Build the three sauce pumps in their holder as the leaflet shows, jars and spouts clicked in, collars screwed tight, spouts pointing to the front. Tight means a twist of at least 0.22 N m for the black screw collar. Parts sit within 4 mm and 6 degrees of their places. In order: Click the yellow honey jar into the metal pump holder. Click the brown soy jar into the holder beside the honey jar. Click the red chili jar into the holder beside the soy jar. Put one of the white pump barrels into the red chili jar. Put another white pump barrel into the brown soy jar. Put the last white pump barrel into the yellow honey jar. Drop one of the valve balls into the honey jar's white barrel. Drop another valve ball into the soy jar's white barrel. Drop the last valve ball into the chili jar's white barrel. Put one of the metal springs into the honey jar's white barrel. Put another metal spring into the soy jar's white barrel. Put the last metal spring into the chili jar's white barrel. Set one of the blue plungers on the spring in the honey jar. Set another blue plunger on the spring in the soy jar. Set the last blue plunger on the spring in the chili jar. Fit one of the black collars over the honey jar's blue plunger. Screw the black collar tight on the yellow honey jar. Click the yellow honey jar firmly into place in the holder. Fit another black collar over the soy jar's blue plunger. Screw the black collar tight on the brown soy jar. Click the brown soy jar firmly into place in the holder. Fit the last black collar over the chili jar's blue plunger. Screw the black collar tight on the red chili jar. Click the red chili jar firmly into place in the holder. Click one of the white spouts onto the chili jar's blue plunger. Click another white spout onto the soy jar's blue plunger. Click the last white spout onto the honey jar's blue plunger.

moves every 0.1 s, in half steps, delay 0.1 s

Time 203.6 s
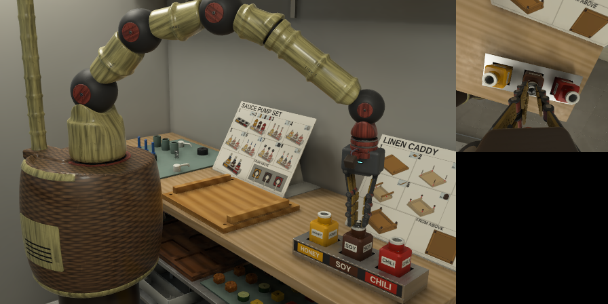C516 R582628555501600500585499447017e495506585

hold
R498496500
hold
hold
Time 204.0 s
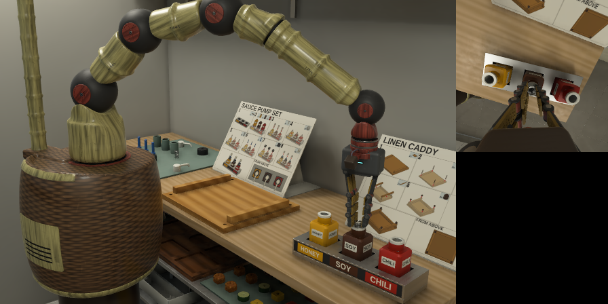C516 R583629555501600500585499448019e495507585

Re500516500
hold
hold
R496492502
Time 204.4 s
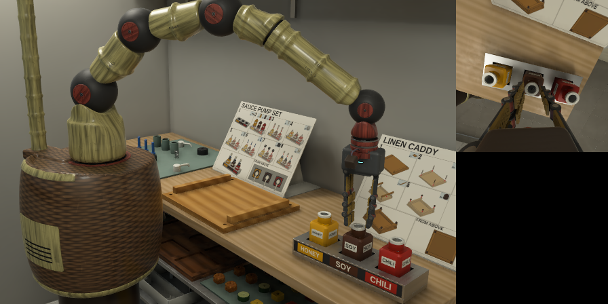C516 R583628555501600500585499448036e495507585

R491472507
R485452519500502500500
R468458552
R450480583500502500500
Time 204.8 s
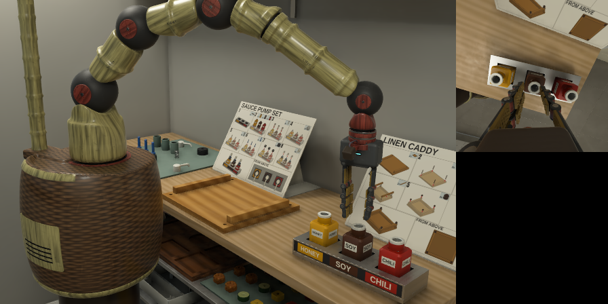C516 R580622560501600500585499447036e491500588

R441496600500504500500
R443498600
R441500598502504502500
R441500598
